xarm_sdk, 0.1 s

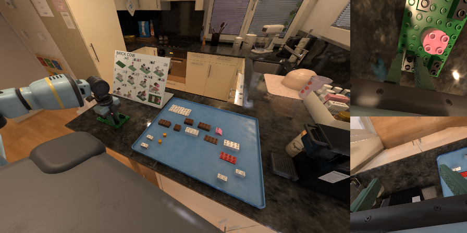R 289 -286 1168, 0 0 -100, 0 100 0, 110. L 379 547 936, 0 0 -100, 100 8 0, 22. Base. Head 30 43. Camera 150 41 1386, 64 36 -68, 49 -87 0
right.set_servo_cartesian([288.8, -285.6, 1168.4, 180.0, 0.1, 180.0])
right.set_gripper_position(850)
left.set_servo_cartesian([379.0, 547.5, 935.8, -179.9, -0.1, 94.8])
left.set_gripper_position(172)
base.move(0.0, 0.0, 0.0)
head.move(29.7, 43.0)

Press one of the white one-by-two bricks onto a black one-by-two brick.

right.set_servo_cartesian([288.9, -285.6, 1168.1, 180.0, 0.1, 180.0])
left.set_servo_cartesian([378.7, 546.1, 955.8, -179.9, -0.1, 94.8])
base.move(0.0, 0.1, 0.0)
